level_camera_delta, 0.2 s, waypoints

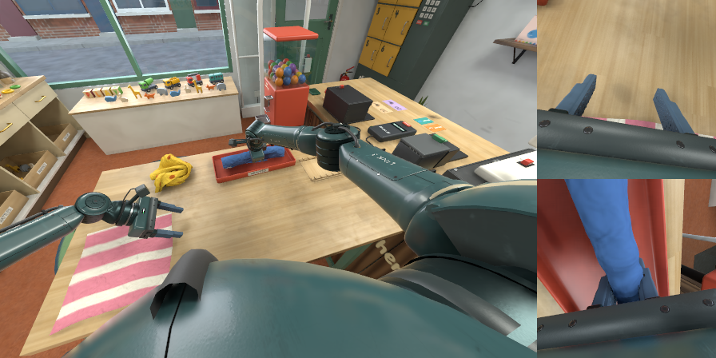R -67 531 609, -13 90 42, -28 -44 85, 24. L -289 518 282, 68 71 21, 29 0 -96, 80. Base. Head -20 48. Camera 1360, 0 74 67, 100 0 0

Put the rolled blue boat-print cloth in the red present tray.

R501494497497500499542 L500499500 B500500501
